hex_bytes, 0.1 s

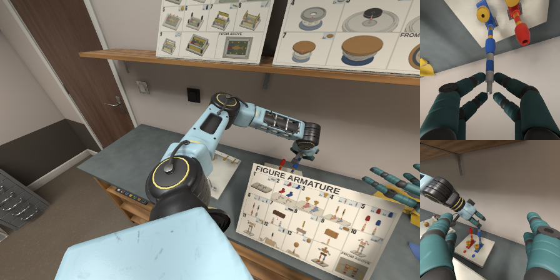R 511 318 245, -10 8 99, 100 0 10, 112, tips 19 -66 131, 19 66 131, -19 66 131, -19 -66 131. L 436 454 478, 47 77 43, -67 0 74, 11, tips 19 13 131, 19 -14 131, -19 -11 131, -19 13 131. Base. Head 72 38. Camera 655, 0 62 78, 100 0 0

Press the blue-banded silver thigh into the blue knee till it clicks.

800800800800800800000800800800800800800800800800800800800800800800800800800EF680083F8028007D88028008158008007EF800800800800800800
